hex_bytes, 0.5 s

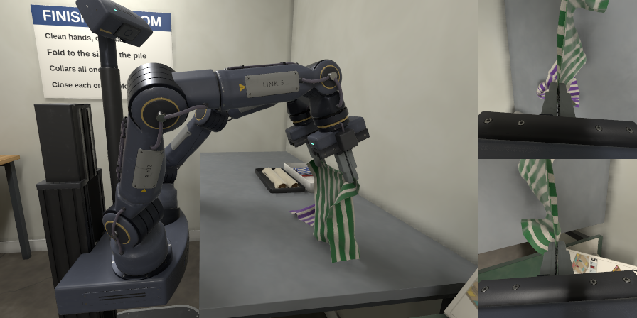R 251 159 546, 42 91 6, 90 -42 13, 2. L 229 161 695, 42 91 7, -90 42 -13, 2. Base. Camera 401, 0 22 97, 100 -1 0

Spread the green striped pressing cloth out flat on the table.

8115599C38FF8047F1F7A7F6AB59BB6F380E816F7F800800800
